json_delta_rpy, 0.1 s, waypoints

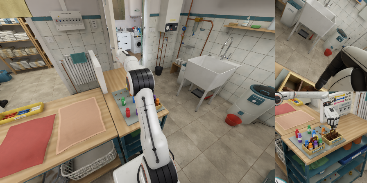R 701 -260 147, -3 -5 -100, -12 -99 6, 0, tips 21 49 176, 23 76 178, 9 64 89, -15 61 80, -31 59 73. Base. Camera 18 116 670, 67 -35 -65, -46 -89 0

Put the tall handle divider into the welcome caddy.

{"arm": {"position": {"x": -24.7, "y": 24.4, "z": 15.3}, "rotation": {"roll": 0.0, "pitch": 0.1, "yaw": 0.0}, "grip": 0.10, "thumb": {"thumb_x": -0.1, "thumb_y": -10.6, "thumb_z": 0.0}, "index": {"index_x": -2.5, "index_y": 16.4, "index_z": 0.4}, "middle": {"middle_x": 0.0, "middle_y": -2.0, "middle_z": 4.5}, "ring": {"ring_x": 0.0, "ring_y": -2.0, "ring_z": 5.5}, "little": {"little_x": 0.5, "little_y": -2.0, "little_z": 3.5}}, "base": {"forward": 0.4, "left": 0.1, "turn_left": 0.0}}
